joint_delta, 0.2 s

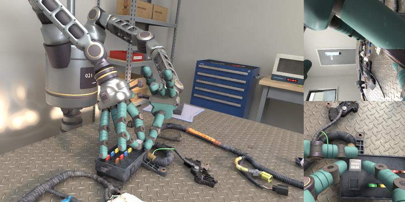R joints 48 57 35 90 87 -18 -60, 878 -443 93, 58 7 -81, 20 -98 6, 34, tips 0 -33 232, 37 164 206, 0 30 235, -37 164 206. L joints 0 102 40 37 43 40 -125, 921 -428 185, 26 -96 -11, -4 10 -99, 197, tips 0 109 236, 37 -164 207, 0 -117 235, -37 -164 206. Torso joints 162. Camera 1323 -1114 475, -49 83 -28, 84 53 11

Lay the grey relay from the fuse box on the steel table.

R503507504491520500470492t500505500m500495500r500500500 L492525501463497518497504t500533484i500500500m500500500r500500500
